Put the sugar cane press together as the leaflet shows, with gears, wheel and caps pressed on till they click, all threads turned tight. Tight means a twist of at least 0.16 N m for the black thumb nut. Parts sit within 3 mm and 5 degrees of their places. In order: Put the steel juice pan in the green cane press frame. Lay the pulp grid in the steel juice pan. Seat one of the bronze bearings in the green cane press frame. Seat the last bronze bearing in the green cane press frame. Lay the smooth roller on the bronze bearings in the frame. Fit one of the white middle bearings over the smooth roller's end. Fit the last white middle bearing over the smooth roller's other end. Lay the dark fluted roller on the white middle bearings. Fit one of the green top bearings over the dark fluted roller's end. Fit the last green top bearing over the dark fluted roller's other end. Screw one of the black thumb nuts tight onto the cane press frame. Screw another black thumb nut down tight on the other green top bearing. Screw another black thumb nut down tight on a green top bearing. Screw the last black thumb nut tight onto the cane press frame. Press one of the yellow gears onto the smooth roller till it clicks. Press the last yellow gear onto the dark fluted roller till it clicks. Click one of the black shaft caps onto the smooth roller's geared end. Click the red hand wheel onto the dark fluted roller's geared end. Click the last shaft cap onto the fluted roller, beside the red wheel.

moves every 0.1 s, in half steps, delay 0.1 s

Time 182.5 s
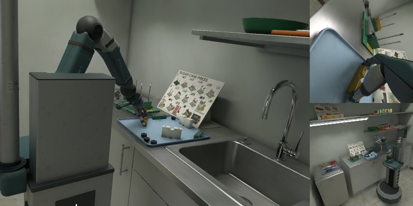C515 R500612577551586497505500600096t516487623i521606624m504607625e437502500

hold
Rt499510501i500488501m500488500
Rm500487500
Rt500509501i500497501
Rt500504501i500500501m499500500
Rt500519503i499489502m500496501
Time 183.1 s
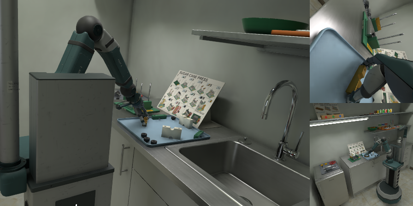C515 R500613577551586497505500600089t515494624i521598625m504597625e437502500

Rt501535501i499474501m500490500
Rt502549497i499467500m500484500
Rt502548496m500484499
Rm500483499
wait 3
R500498500
R500494500
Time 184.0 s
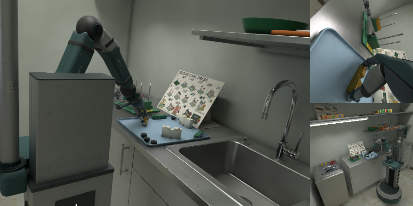C515 R500612577551586497505500600086t516497624i521597625m504598625e437502500

R500492500
hold
hold
hold
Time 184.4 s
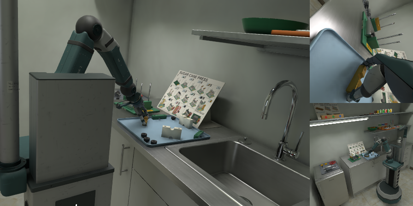C515 R500612577551586497505500600086t516497624i521598625m504598625e437502499

R500488500t500546496m501483499
R500478500
R500468500
R498462501
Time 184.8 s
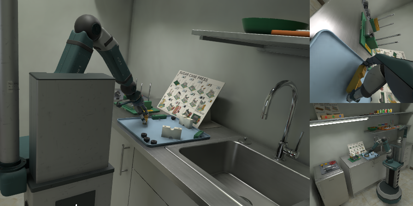C515 R500609577551586497505500600086t515497624i522597625m505598625e436502498

R497466499
R499474498
R500486500
R500494500
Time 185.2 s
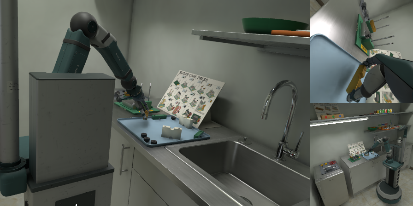C515 R500603577551586498505500600086t515497624i522597625m505598625e433500495

hold
hold
hold
B504500503
B514500513
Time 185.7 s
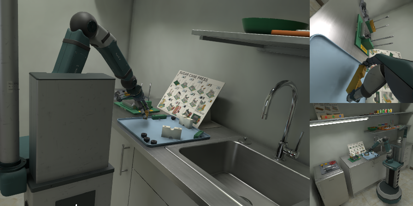C515 R499603577551586498505500600086t515497624i522597625m505598625e433500494

B529501527
R496498504 B543502541
B553503549
Rt502546496 B558503553
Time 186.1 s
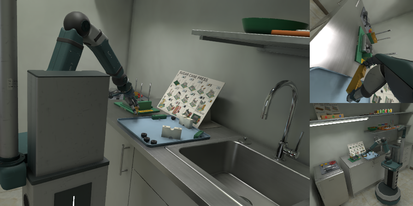C515 R481603593551586502497500600086t515497624i522597625m505598625e424500503

B558503552
B553503547
B542502538
B529502525
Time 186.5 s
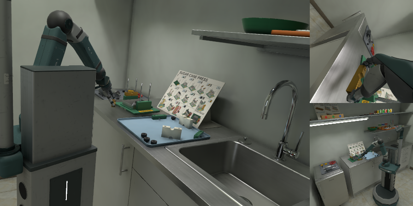C515 R446603617551586509482500598086t515497624i522597625m505598625e403500520

B513501511
R503498497t502545497
hold
hold
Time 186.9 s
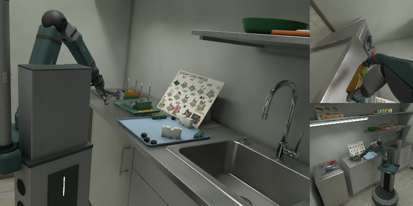C515 R439603622550586511479500598086t515497624i522597626m505598625e395500525

hold
hold
hold
hold
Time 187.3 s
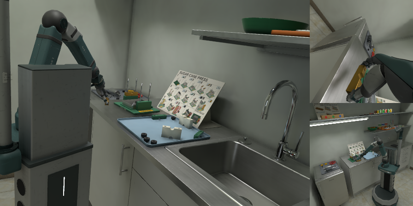C515 R439603622550586510480500598086t515496624i522597626m505598625e395500525

hold
B501500499
B506500496
B514500491
B522500484
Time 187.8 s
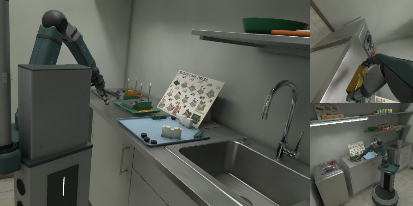C515 R439603622550586510480500598086t515496624i522597626m505598625e395500526

B529499477
B537499472
R500498500 B544499469
B550498466
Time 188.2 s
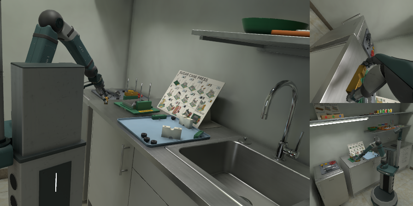C515 R437603627551586508486500599086t515496624i522597626m505598625e388500534

B554498461
R502498499 B560498459
B564497457
B568497454
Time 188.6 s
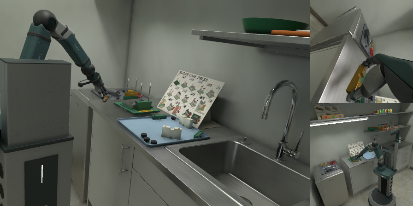C515 R434603637551586502497500600086t516496624i522597626m505598625e375500549

B570497453
B571497452
B572496450
B573496451
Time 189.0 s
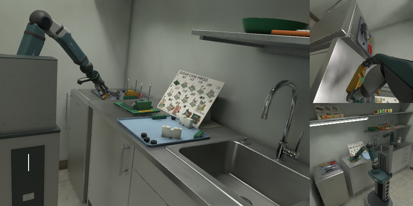C515 R432603650551586494511500599086t516496624i522597626m505598625e361500572

B572496453
B570497454
B567497455
B564497458
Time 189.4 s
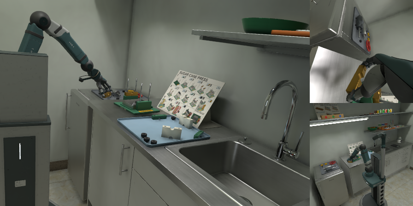C515 R432603664550586487525500597086t516496624i522597626m505598625e350500597

B559497460
B555498464
B549498468
B543498472
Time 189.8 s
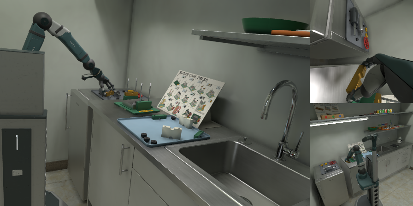C515 R434603676548586481537500593086t516496624i522597626m505598625e344500619

B536499476
B529499482
R497498500 B521499486
B514499491
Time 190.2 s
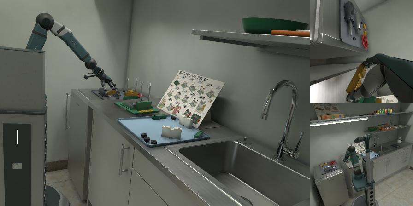C515 R435603683546586477544500590086t516496624i522597625m505598625e342500634

hold
hold
hold
hold
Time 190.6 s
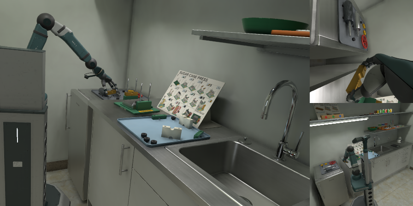C515 R435603685546586477545500589086t516496624i522597626m505598625e341500637

hold
R500498500
hold
hold
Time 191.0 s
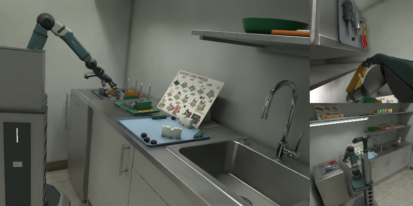C515 R435603685546586477545500589086t516496624i522597626m505598625e341500637

hold
R512474489500504500500 B500500500
R526448477500506500500
R536426468500510500500
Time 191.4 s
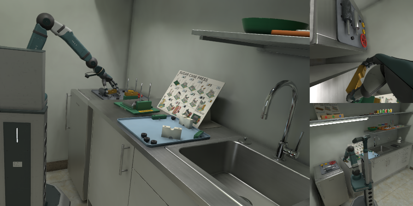C515 R437599683545586476547500588086t516496624i522597626m505598625e341500636

R541418461500512500500
R545410457500512500500
R545410454498512499500
R546412452500512497500
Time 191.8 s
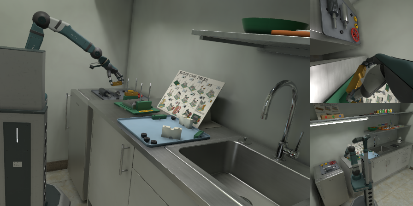C515 R446582675543586472554500584086t516496624i522597626m505598625e337498632

R550418451500514500500
R560428445500514500500
R568440442498514499500
R574456437498514499500
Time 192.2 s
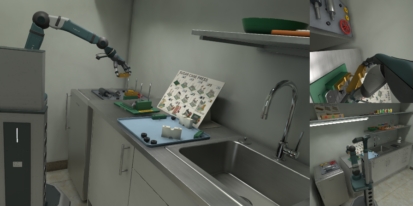C515 R457566665540586468562500579086t516496624i522597626m505598625e338499631

R580470433500516497500
R585488433500516497500
R585500433498514499500
R581508432498514499500
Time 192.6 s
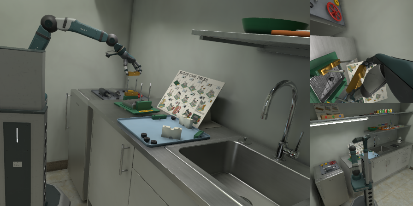C515 R474561651537586464570500571086t516496624i522597626m505598625e349502631

R576510435500514497500
R563510441500512497500
R553508448500510497500
R538506459
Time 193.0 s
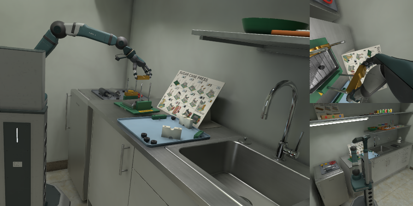C515 R490563638533586461576500564086t516496624i522597626m505598625e363508629

R525502472498504499500
R513500484
R505498494
hold
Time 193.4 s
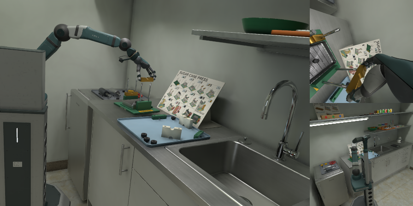C515 R495564633532585459578500562086t516496624i522597626m505598625e369512628

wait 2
R499500502
R499504502
R499508502
R498510499
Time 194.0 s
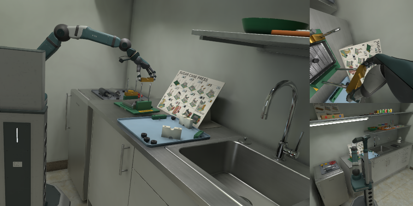C515 R495565633533585459578500562086t516496624i522597626m505598625e369512628

R498510499
R500510500
R499510502
R499510502
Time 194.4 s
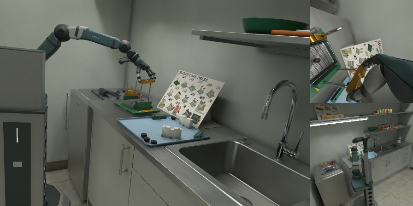C515 R495567633533585459578500562086t516496624i522597626m505598625e369512628

R497508500
R498508499
R500510500
R500510500
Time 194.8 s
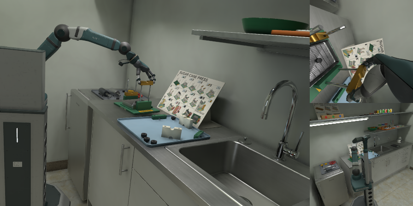C515 R495570633533585459578500562086t516496624i522597625m505598625e369512628

R497510500
R497508500
R500508500
R500506500
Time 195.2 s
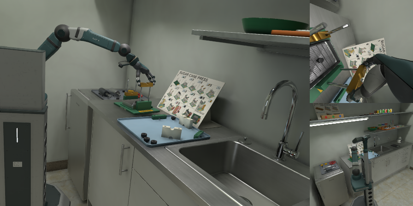C515 R495573633533585459578500562086t515497624i522597625m505598625e369513628

hold
hold
hold
hold
R498518499
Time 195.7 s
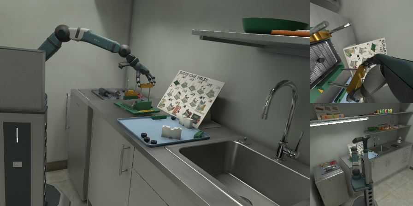C515 R495574633533585459578500562086t516496624i522597626m505598625e370513628

R498538499
R500548500
R500548500
R497548500
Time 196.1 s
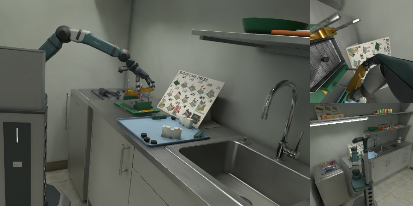C515 R495582633533585459578500562086t516496624i522597625m505598625e371514628

R497548500
R500544500
R500538500
R497530500
